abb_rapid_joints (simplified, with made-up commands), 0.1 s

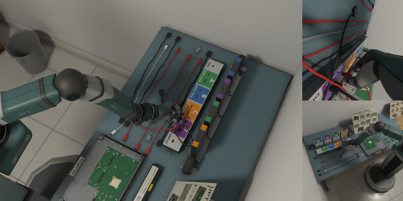R joints 52 73 86 -39 -73, 465 -560 63, -8 -84 -54, 99 -3 -10, 1, tips 15 36 124, 16 58 125, 7 45 62. Torso joints 768. Base. Camera -92 -757 1431, 39 23 -89, 38 -92 -7
MoveAbsJ [51.8,72.7,86.0,-39.1,-73.5], v10, fine, tool0;
g_MoveTo 0.7;
Set_thumb [15.1,35.8,124.2];
Set_index [15.8,58.0,125.4];
Set_middle [6.5,44.9,62.4];
Set_torso [768.5];
Set_base [0.0,0.0,0.0];

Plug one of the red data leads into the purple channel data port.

MoveAbsJ [51.8,72.8,86.0,-39.5,-73.5], v20, fine, tool0;
g_MoveTo 0.0;
Set_thumb [19.0,63.7,112.0];
Set_index [21.1,31.1,112.8];
Set_middle [6.5,45.0,62.4];
Set_base [0.1,0.0,0.0];
